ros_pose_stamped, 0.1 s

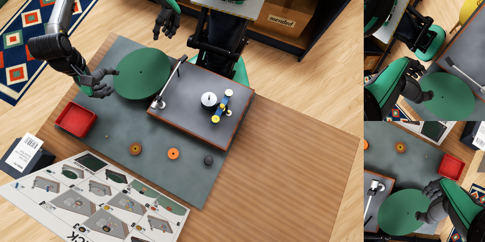R 557 -198 1012, -64 23 -74, 69 -26 -68, 50, tips 15 15 124, 21 79 125, 4 79 125, -12 80 122, -28 83 109. L 345 -117 1021, 54 -20 -82, 76 -28 58, 50, tips 15 -15 124, 21 -79 125, 4 -80 125, -13 -80 122, -28 -82 110. Base. Camera 745 163 1588, -25 -18 -95, -40 92 -6
right_pose: {position: {x: 0.5572, y: -0.1980, z: 1.0124}, orientation: {x: -0.767, y: -0.529, z: 0.210, w: 0.297}}
right_gripper: {position: 0.0495}
right_thumb: {thumb_x: 0.0149, thumb_y: 0.0148, thumb_z: 0.1243}
right_index: {index_x: 0.0209, index_y: 0.0793, index_z: 0.1252}
right_middle: {middle_x: 0.0041, middle_y: 0.0794, middle_z: 0.1252}
right_ring: {ring_x: -0.0123, ring_y: 0.0799, ring_z: 0.1218}
right_little: {little_x: -0.0278, little_y: 0.0825, little_z: 0.1091}
left_pose: {position: {x: 0.3451, y: -0.1168, z: 1.0206}, orientation: {x: 0.782, y: 0.545, z: 0.174, w: 0.249}}
left_gripper: {position: 0.0497}
left_thumb: {thumb_x: 0.0150, thumb_y: -0.0145, thumb_z: 0.1244}
left_index: {index_x: 0.0210, index_y: -0.0790, index_z: 0.1253}
left_middle: {middle_x: 0.0041, middle_y: -0.0795, middle_z: 0.1253}
left_ring: {ring_x: -0.0126, ring_y: -0.0802, ring_z: 0.1217}
left_little: {little_x: -0.0275, little_y: -0.0824, little_z: 0.1096}
base: {forward: 0.0000, left: 0.0000, turn_left: 0.000}

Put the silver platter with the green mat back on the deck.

right_pose: {position: {x: 0.5568, y: -0.1986, z: 1.0129}, orientation: {x: -0.767, y: -0.530, z: 0.207, w: 0.294}}
right_gripper: {position: 0.0498}
right_thumb: {thumb_x: 0.0150, thumb_y: 0.0145, thumb_z: 0.1244}
right_index: {index_x: 0.0209, index_y: 0.0795, index_z: 0.1252}
right_middle: {middle_x: 0.0041, middle_y: 0.0795, middle_z: 0.1252}
right_ring: {ring_x: -0.0123, ring_y: 0.0804, ring_z: 0.1217}
right_little: {little_x: -0.0278, little_y: 0.0823, little_z: 0.1091}
left_pose: {position: {x: 0.3402, y: -0.1365, z: 1.0165}, orientation: {x: 0.730, y: 0.580, z: 0.220, w: 0.287}}
left_gripper: {position: 0.0500}
left_thumb: {thumb_x: 0.0154, thumb_y: -0.0140, thumb_z: 0.1244}
left_index: {index_x: 0.0212, index_y: -0.0788, index_z: 0.1255}
left_ring: {ring_x: -0.0126, ring_y: -0.0800, ring_z: 0.1217}
left_little: {little_x: -0.0275, little_y: -0.0823, little_z: 0.1096}
base: {forward: 0.0000, left: -0.0001, turn_left: 0.000}
